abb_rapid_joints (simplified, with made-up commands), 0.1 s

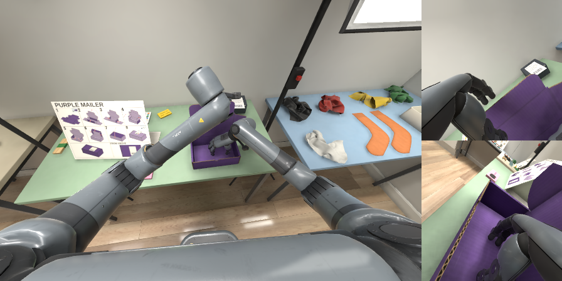R joints 26 31 -35 91 67 -69 -50, 537 -85 19, 1 0 -100, 11 99 0, 58, tips 16 9 124, 27 84 125, 6 83 124, -16 83 121. L joints 45 13 -43 108 2 -100 56, 581 -26 306, 21 1 -98, -98 0 -21, 62, tips 17 -8 124, 27 -87 125, 6 -85 125, -16 -85 121. Torso joints 653. Base. Head -4 52. Camera 122 -5 661, 62 -4 -79, -7 -100 0
T_ROB_R: MoveAbsJ [26.1,30.6,-35.1,90.6,67.3,-68.8,-50.5], v10, fine, tool0;
T_ROB_R: g_MoveTo 57.8;
T_ROB_R: Set_thumb [16.4,9.2,123.9];
T_ROB_R: Set_index [26.9,83.9,124.6];
T_ROB_R: Set_middle [5.6,82.9,124.3];
T_ROB_R: Set_ring [-15.8,82.9,120.9];
T_ROB_L: MoveAbsJ [45.5,13.1,-43.4,108.2,1.8,-100.3,55.9], v10, fine, tool0;
T_ROB_L: g_MoveTo 61.9;
T_ROB_L: Set_thumb [16.9,-7.8,123.8];
T_ROB_L: Set_index [27.2,-87.0,125.1];
T_ROB_L: Set_middle [5.6,-85.5,124.7];
T_ROB_L: Set_ring [-16.0,-84.9,121.1];
Set_torso [653.3];
Set_base [0.0,0.0,0.0];
Set_head [-4.1,52.0];

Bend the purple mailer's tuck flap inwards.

T_ROB_R: MoveAbsJ [26.0,30.2,-35.6,89.2,67.2,-68.4,-51.3], v60, fine, tool0;
T_ROB_R: g_MoveTo 42.8;
T_ROB_R: Set_thumb [17.5,13.2,123.7];
T_ROB_R: Set_index [27.0,79.5,125.5];
T_ROB_R: Set_middle [5.6,85.7,125.5];
T_ROB_R: Set_ring [-15.8,82.8,120.9];
T_ROB_L: MoveAbsJ [46.1,13.2,-43.1,103.3,2.2,-95.8,55.6], v200, fine, tool0;
T_ROB_L: g_MoveTo 54.5;
T_ROB_L: Set_thumb [16.9,-11.8,123.8];
T_ROB_L: Set_index [27.2,-83.0,125.1];
T_ROB_L: Set_middle [5.6,-80.4,124.7];
T_ROB_L: Set_ring [-16.0,-79.9,121.1];
